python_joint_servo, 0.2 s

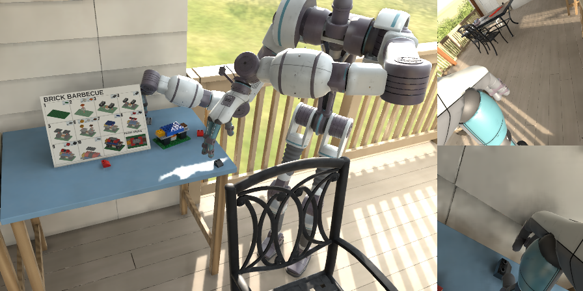R joints 14 19 53 92 -29 -95 66, 264 -851 816, -3 -4 -100, -59 -80 5, 28, tips 24 24 133, 25 92 135, 8 54 93. L joints 107 18 -99 102 -123 80 -90, 682 -127 1126, 0 0 -100, -100 0 0, 119, tips 21 13 152, 30 -130 154, 6 -130 154. Torso joints 551. Base. Camera 1585 393 1803, -72 -42 -56, -54 84 7
right.servo_j([0.236, 0.334, 0.927, 1.609, -0.498, -1.660, 1.160])
right.gripper.move(0.028)
right.move_thumb(0.024, 0.024, 0.133)
right.move_index(0.025, 0.092, 0.135)
right.move_middle(0.008, 0.054, 0.093)
left.servo_j([1.863, 0.314, -1.720, 1.788, -2.155, 1.399, -1.575])
left.gripper.move(0.119)
left.move_thumb(0.021, 0.013, 0.152)
left.move_index(0.030, -0.130, 0.154)
left.move_middle(0.006, -0.130, 0.154)
torso.move(0.551)
base.move(0.000, 0.000, 0.000)

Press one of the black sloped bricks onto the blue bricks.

right.servo_j([0.235, 0.325, 0.925, 1.581, -0.504, -1.630, 1.178])
right.gripper.move(0.029)
right.move_index(0.025, 0.093, 0.135)
left.servo_j([1.863, 0.314, -1.720, 1.789, -2.155, 1.399, -1.575])
